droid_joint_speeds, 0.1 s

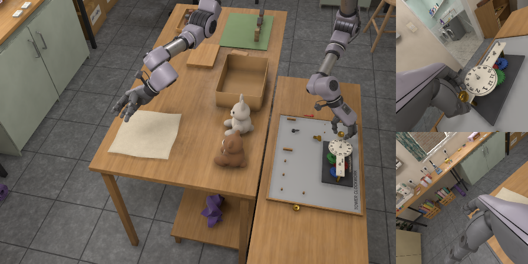R joints 48 -1 53 140 68 -34, 774 -276 354, 87 -8 -49, -31 -86 -40, 96, tips 15 -12 123, 26 105 124, 5 106 125, -16 106 122, -40 102 103. L joints -30 1 99 -41 -69 99, 219 384 92, 1 3 -100, -13 -99 -4, 30, tips 14 -24 125, 23 -70 125, 5 -69 126, -11 -40 66, -27 -38 59. Torso joints 675. Base. Camera 1383 536 1305, -53 -41 -74, -55 83 -6

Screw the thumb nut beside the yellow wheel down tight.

[0.00, 0.00, 0.01, 0.00, 0.00, 0.00, 0.00, 0.000, 0.000, 0.000, 0.000, 0.000, 0.000, 0.000, 0.000, 0.000, 0.000, 0.000, 0.000, 0.000, 0.000, 0.000, 0.62, 0.02, -0.30, 0.53, -1.41, 1.32, 0.68, 0.000, 0.000, 0.000, 0.000, 0.000, 0.000, 0.000, 0.000, 0.000, 0.000, 0.000, 0.000, 0.000, 0.000, 0.000, 0.000, 0.000, 0.000, 0.00]
